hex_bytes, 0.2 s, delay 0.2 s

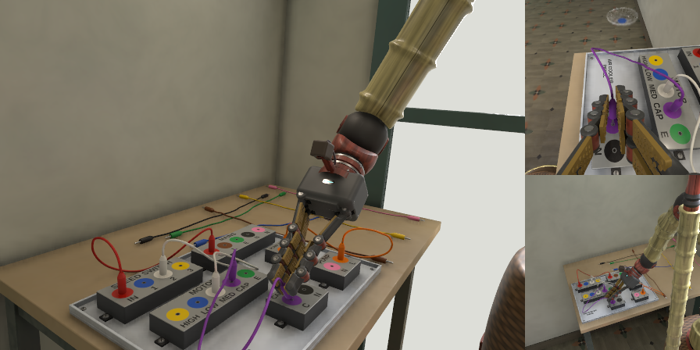R 49 245 471, -45 65 -62, -81 0 59, 10. Camera 316, 1 22 98, 100 -6 0

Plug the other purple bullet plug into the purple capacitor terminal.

7E17FC7DF7FD6807FFFFF
